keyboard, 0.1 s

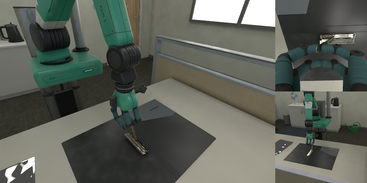R -34 370 381, 0 100 0, 63 0 -78, 2, tips 18 -10 131, 18 8 129, -18 6 130, -18 -6 130. Camera 447, 2 52 86, 100 -3 0

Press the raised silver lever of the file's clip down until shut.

> w2 x2 thumb 0 2 -2 index 0 -3 -3 middle 0 -3 -3 ring 0 3 -3
